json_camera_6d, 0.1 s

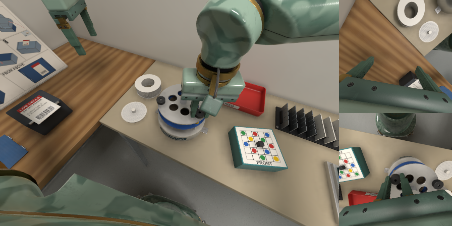R 80 -1 331, -1 57 82, -100 -5 2, 24. L -268 -235 405, 0 56 83, 6 83 -56, 110. Base. Head 17 56. Camera 409, 0 -56 -83
{"right": {"position": [0.080, -0.001, 0.331], "rotation": [-0.050, 0.822, -0.567, -0.999, -0.045, 0.023], "gripper": 0.024}, "left": {"position": [-0.268, -0.235, 0.405], "rotation": [0.998, -0.050, 0.028, 0.057, 0.827, -0.560], "gripper": 0.110}, "base": [0.000, 0.000, 0.000], "head": [0.302, 0.972]}

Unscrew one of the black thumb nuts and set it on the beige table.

{"right": {"position": [0.080, -0.003, 0.329], "rotation": [0.401, 0.759, -0.514, -0.916, 0.328, -0.230], "gripper": 0.009}, "left": {"position": [-0.268, -0.235, 0.406], "rotation": [0.998, -0.050, 0.028, 0.057, 0.827, -0.560], "gripper": 0.110}, "base": [0.000, 0.000, 0.000], "head": [0.301, 0.972]}
